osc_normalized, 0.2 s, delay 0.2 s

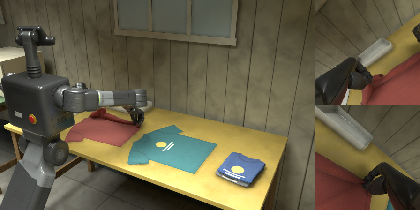R 597 -119 28, 3 -1 -100, 100 0 3, 0, tips 16 39 125, 22 52 126, 8 51 126, -13 47 122, -27 49 109. L 549 129 116, 25 0 -97, -97 -1 -25, 0, tips 14 -40 125, 22 -49 125, 5 -50 126, -13 -47 122, -28 -49 110. Base. Camera -828 -1163 905, 78 48 -39, 52 -86 -2

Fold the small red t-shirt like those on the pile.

[-0.027, -0.002, 0.029, -0.008, -0.019, 0.000, 1.00, 0.000, 0.000, 0.000, 0.000, 0.000, 0.000, 0.000, 0.000, 0.000, 0.000, 0.000, 0.000, 0.000, 0.000, 0.000, -0.042, 0.000, -0.006, -0.002, -0.021, 0.000, 1.00, 0.000, 0.000, 0.000, 0.000, 0.000, 0.000, 0.000, 0.000, 0.000, 0.000, 0.000, 0.000, 0.000, 0.000, 0.000, 0.000, 0.000, 0.000]
